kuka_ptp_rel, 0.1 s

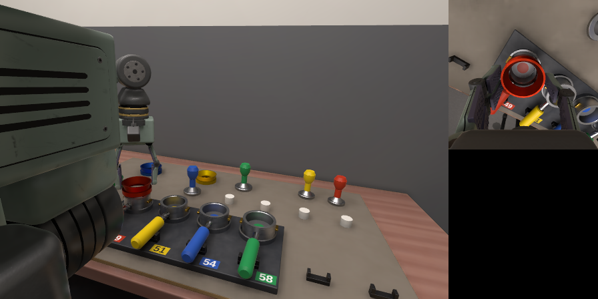R joints -91 104 68 130 65 97 101, 534 126 99, 0 0 -100, 58 -81 0, 67. Torso joints 569. Base. Camera 78 -225 336, 92 27 -27, 30 -95 6

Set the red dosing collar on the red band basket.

PTP_REL {A1 0.00, A2 -0.20, A3 0.34, A4 0.19, A5 0.35, A6 -0.17, A7 -0.06}
GRIP(64.3)
